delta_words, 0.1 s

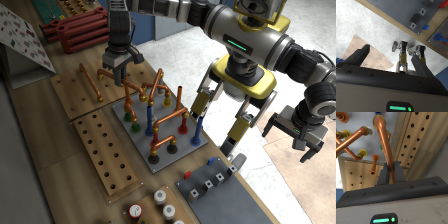R -138 643 599, -9 99 -15, -50 -17 -85, 15. L 357 639 361, 0 100 0, -75 0 66, 110. Base. Camera 1682, 3 81 59, 100 -4 0

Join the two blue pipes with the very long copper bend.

R right 48 up 15 near 21 ccw 5 close 14 L right 0 B500500500
